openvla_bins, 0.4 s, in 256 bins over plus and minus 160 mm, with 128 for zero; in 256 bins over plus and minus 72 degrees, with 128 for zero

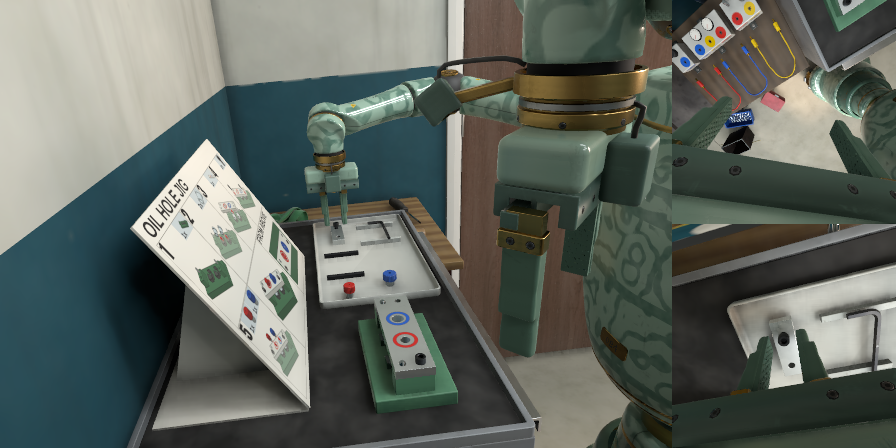R -1 -11 1037, 9 92 38, 99 -11 4, 28. L 153 48 330, 8 92 39, 65 -34 68, 110. Base. Camera 1388, -9 -92 -39

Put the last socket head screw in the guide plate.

129 129 129 128 128 128 64 128 128 128 128 128 128 255 128 128 128
